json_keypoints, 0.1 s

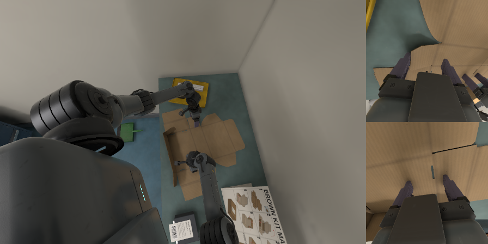R 269 111 815, 0 0 -100, -12 -99 0, 80. L 406 363 841, -3 -26 -97, -12 -96 26, 81. Base. Head 66 69. Camera 183 51 1779, 15 33 -93, 91 -41 0
{"right": {"points": [268.9, 111.2, 934.7, 274.7, 160.7, 814.7, 262.6, 61.7, 814.7]}, "left": {"points": [409.2, 393.7, 957.4, 400.3, 314.3, 854.5, 412.1, 411.5, 828.5]}, "base": [0.0, 0.0, 0.000], "head": [1.153, 1.200]}

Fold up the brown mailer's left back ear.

{"right": {"points": [268.5, 111.3, 922.7, 274.5, 160.8, 802.6, 262.4, 61.6, 802.7]}, "left": {"points": [409.0, 397.6, 972.3, 398.2, 310.0, 876.9, 410.3, 403.1, 842.5]}, "base": [0.1, -0.1, 0.000], "head": [1.151, 1.200]}
